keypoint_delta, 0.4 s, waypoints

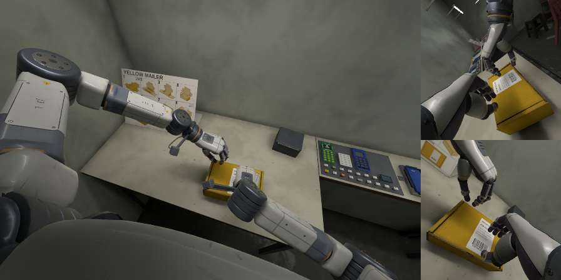R 105 575 239, 2 100 6, 29 -6 96, 46, tips 15 16 124, 21 77 125, 4 77 125, -13 78 122, -28 80 109. L 31 564 335, 24 97 -6, -93 25 26, 9, tips 15 -35 124, 21 -59 126, 4 -59 125, -12 -60 122, -28 -62 110. Head 18 52. Camera 1565, 0 79 61, 100 0 0

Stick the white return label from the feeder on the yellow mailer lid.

R510526526495496482495504491t500500500i499500500m500500500r500499500 L448490515525495492523489492t500499500i500500500m500500500l500500500
